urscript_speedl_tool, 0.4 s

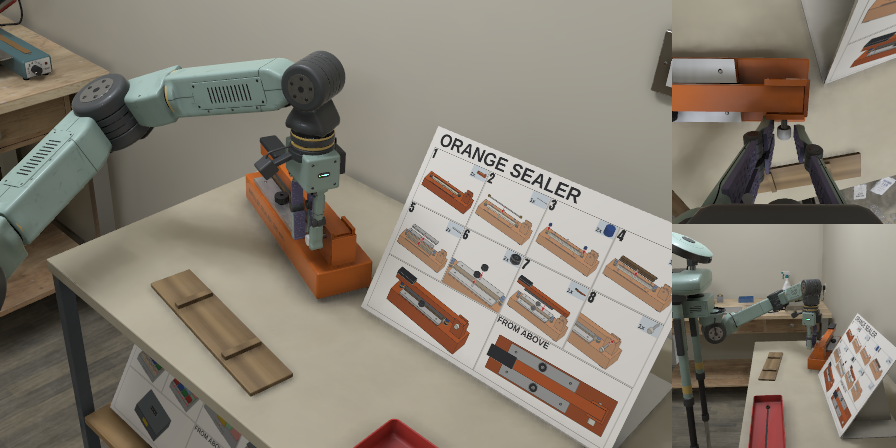R -14 681 1053, 0 100 0, 41 0 -91, 25. Base. Camera 1630, 2 53 85, 100 -3 0

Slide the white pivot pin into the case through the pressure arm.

speedl(in_tool([-0.042, -0.007, 0.000, 0.00, 0.00, 0.00]), a=5)
rq_move(202)
set_base([0.000, 0.000, 0.000])
